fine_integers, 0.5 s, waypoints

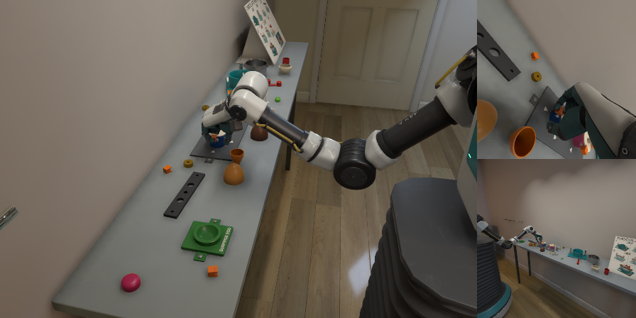R 607 -361 855, 0 -34 -94, 100 0 0, 16, tips 15 26 125, 15 69 125, 6 44 74, -10 40 66, -21 39 60. Base. Camera 338 543 1403, 19 -82 -55, -97 -22 0
60676,-36123,85479,20282,20344,-3564,1571,1515,2551,12466,1508,6879,12530,647,4363,7447,-983,4036,6584,-2111,3923,5975,0,0,0

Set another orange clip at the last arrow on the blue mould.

60775,-35391,88476,20337,20171,-3672,1497,1526,2560,12468,1452,6702,12528,568,4367,7429,-986,4105,6566,-2080,3929,5982,-8,-25,0
